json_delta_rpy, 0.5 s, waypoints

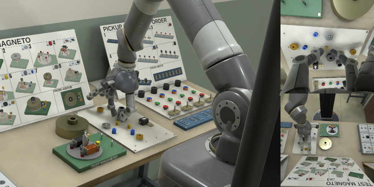R 630 -166 47, 7 0 -100, 100 0 7, 19, tips 0 -22 176, 30 124 157, 0 20 178, -30 125 157. Camera -412 871 778, 62 -68 -40, -70 -71 11

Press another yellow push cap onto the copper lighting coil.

{"arm": {"position": {"x": 0.3, "y": -0.1, "z": -22.9}, "thumb": {"thumb_x": 0.0, "thumb_y": -0.1, "thumb_z": -0.1}, "index": {"index_x": 0.0, "index_y": 0.3, "index_z": -0.2}, "middle": {"middle_x": 0.0, "middle_y": 0.1, "middle_z": 0.5}, "ring": {"ring_x": 0.0, "ring_y": 0.4, "ring_z": 0.2}}}
